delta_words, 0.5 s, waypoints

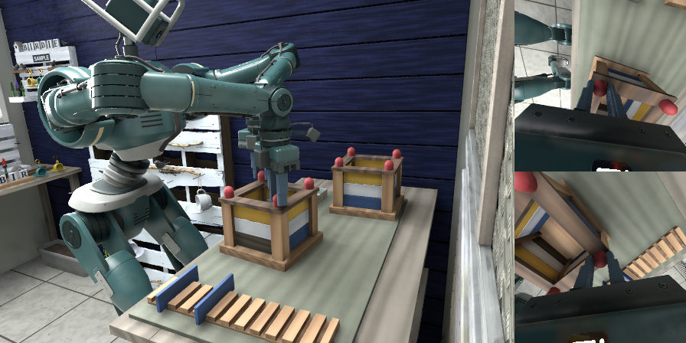R 30 277 775, 0 100 0, 45 0 -89, 24. L -3 278 974, 0 100 0, 86 0 -51, 24. Base. Camera 451, -2 27 96, 100 6 0

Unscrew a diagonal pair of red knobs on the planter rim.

R right 1 ccw 1 open 15 L down 1 away 1 tipaway 0 open 15 B500500500
